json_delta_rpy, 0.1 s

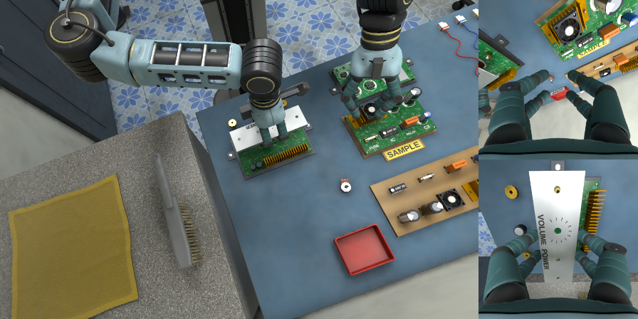R 454 -1 82, 0 0 -100, 99 15 0, 50, tips 18 -34 131, 19 33 131, -19 33 131, -19 -34 131. L 488 206 138, 43 -2 -90, 37 92 15, 26, tips 19 21 131, 19 -21 131, -19 -21 131, -19 21 131. Base. Camera 731 -40 660, -35 -7 -93, 19 97 -14

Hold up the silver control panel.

{"right": {"grip": 0.32}}
